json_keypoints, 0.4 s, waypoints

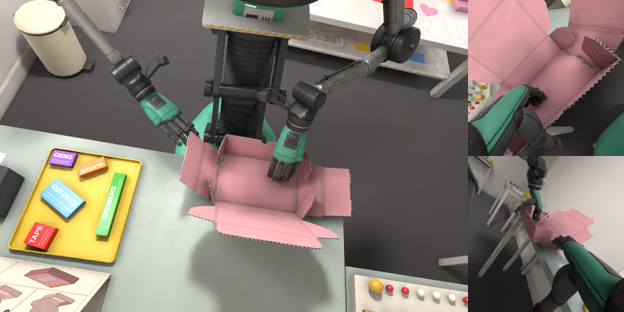R 273 -183 780, 29 34 -90, 56 70 44, 96, tips 15 -36 107, 21 129 107, 3 131 107, -12 131 104, -31 125 83. L 326 103 783, -10 4 -99, -97 22 11, 85, tips 15 3 124, 21 -97 126, 4 -96 125, -13 -97 122, -28 -98 106. Base. Camera 680 -75 1524, -43 7 -90, -6 99 10
{"right": {"points": [238.2, -224.0, 888.1, 240.1, -224.1, 754.8, 305.1, -142.8, 806.1], "thumb": [14.7, -35.9, 106.6], "index": [21.2, 129.2, 106.9], "middle": [3.2, 130.6, 107.4], "ring": [-12.5, 130.6, 104.4], "little": [-30.7, 125.2, 83.2]}, "left": {"points": [337.8, 98.0, 901.9, 275.2, 114.3, 788.1, 376.7, 91.1, 777.1], "thumb": [14.5, 3.5, 124.5], "index": [21.1, -96.6, 125.7], "middle": [3.8, -95.7, 125.4], "ring": [-12.9, -96.9, 121.6], "little": [-27.9, -97.5, 105.9]}, "base": [0.0, 0.0, 0.000]}

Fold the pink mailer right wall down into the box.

{"right": {"points": [256.0, -218.2, 904.1, 254.6, -221.4, 770.8, 311.1, -132.0, 818.6], "thumb": [14.6, -36.0, 106.5], "index": [21.2, 129.4, 106.7], "middle": [4.2, 132.5, 107.5], "little": [-29.8, 125.2, 83.1]}, "left": {"points": [338.5, 98.2, 894.9, 272.0, 115.1, 782.9, 375.4, 91.4, 769.0], "thumb": [15.2, 3.7, 124.6], "index": [21.2, -96.6, 125.8], "middle": [4.9, -101.2, 126.3], "ring": [-12.8, -97.1, 121.5], "little": [-28.1, -97.6, 105.3]}, "base": [0.1, -0.1, 0.000]}
